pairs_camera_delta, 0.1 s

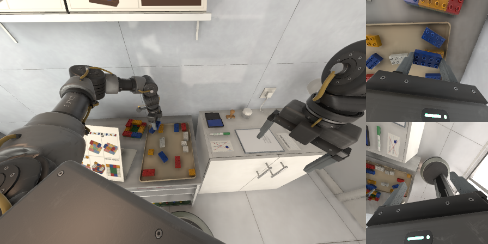R 263 71 320, 0 69 73, 60 58 -55, 110. L -174 15 810, 0 69 73, 18 -71 68, 62. Base. Camera 686, 0 -68 -73

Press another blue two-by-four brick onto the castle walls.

R: position x=+0 y=+0 z=+0 | L: position x=-56 y=-14 z=+14 rotation rx=+0.2 ry=-0.8 rz=-0.9 grip=-11
